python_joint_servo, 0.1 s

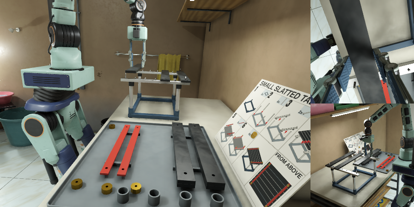R joints 45 8 74 127 -10 51 -53, 341 147 277, 1 0 -100, 100 -2 1, 46. Torso joints 418. Base. Camera 474 -890 362, -2 96 -28, 100 4 5
arm.servo_j([0.786, 0.133, 1.297, 2.213, -0.174, 0.894, -0.931])
arm.gripper.move(0.046)
torso.move(0.418)
base.move(0.000, 0.000, 0.000)

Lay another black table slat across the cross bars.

arm.servo_j([0.628, 0.152, 1.295, 2.206, -0.187, 0.896, -0.770])
arm.gripper.move(0.035)
